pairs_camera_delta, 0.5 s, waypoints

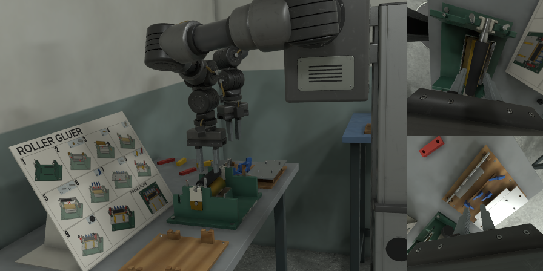R 112 5 1704, 7 97 21, 82 -18 54, 23. L 15 99 1416, 7 97 22, -93 -2 38, 38. Base. Camera 527, -7 -97 -21

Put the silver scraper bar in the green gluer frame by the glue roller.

R: position x=-30 y=+30 z=+31 rotation rx=+2.8 ry=+38.7 rz=+8.5 | L: position x=-20 y=-25 z=-71 rotation rx=+0.0 ry=+0.0 rz=-0.1 | base forward=+0 left=+0 turn_left=+0.0
